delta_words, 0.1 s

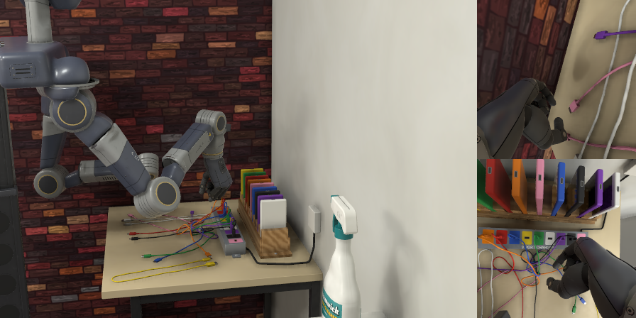R -98 595 1801, -52 79 33, 75 61 -27, 9, tips 15 29 124, 15 64 125, 6 43 75, -10 40 66, -21 39 60. L -322 705 2025, -43 87 23, -32 9 -94, 13, tips 17 -27 106, 17 -67 107, 6 -43 74, -10 -40 66, -22 -39 59. Base. Camera 739, 0 26 97, 100 1 0

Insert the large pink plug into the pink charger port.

R right 0t500500500i500500500m499500499r500500500l499500500 L right 2 down 5 away 1 cw 1 open 1t500500500i500500500m500500500r500500500l500500500 B500500500
